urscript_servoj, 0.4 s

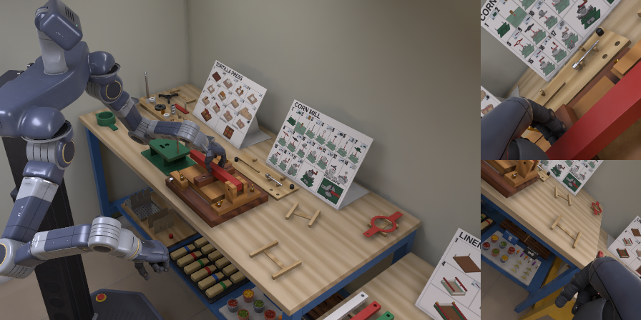R joints 95 52 -69 101 82 -89 -47, 386 -374 207, 1 0 -100, 71 70 1, 11, tips 15 29 124, 15 66 126, 6 43 74, -10 40 66, -22 39 59. L joints 57 33 -82 106 -6 -103 63, 451 273 118, -10 13 -99, -75 -66 -1, 24, tips 16 -28 124, 24 -66 125, 7 -66 125, -10 -43 56, -22 -42 51. Torso joints 691. Base. Camera 707 -1273 1172, -8 83 -54, 99 11 1
servoj([1.6521, 0.9104, -1.1978, 1.7704, 1.4389, -1.5545, -0.8218]) # right
rq_move(226) # right
set_thumb([0.015, 0.029, 0.124]) # right
set_index([0.015, 0.066, 0.126]) # right
set_middle([0.006, 0.043, 0.074]) # right
set_ring([-0.010, 0.040, 0.066]) # right
set_little([-0.022, 0.039, 0.059]) # right
servoj([0.9886, 0.5709, -1.4258, 1.8465, -0.0970, -1.7929, 1.0942]) # left
rq_move(193) # left
set_thumb([0.016, -0.028, 0.124]) # left
set_index([0.024, -0.066, 0.125]) # left
set_middle([0.007, -0.066, 0.125]) # left
set_ring([-0.010, -0.043, 0.056]) # left
set_little([-0.022, -0.042, 0.051]) # left
set_torso([0.691])
set_base([0.000, 0.000, 0.0000])

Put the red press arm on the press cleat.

rq_move(227) # right
set_middle([0.006, 0.044, 0.074]) # right
set_ring([-0.010, 0.040, 0.065]) # right
servoj([1.0096, 0.5599, -1.4452, 1.8457, -0.1097, -1.7689, 1.0904]) # left
rq_move(232) # left
set_thumb([0.016, -0.066, 0.106]) # left
set_index([0.021, -0.044, 0.117]) # left
set_middle([0.006, -0.048, 0.117]) # left
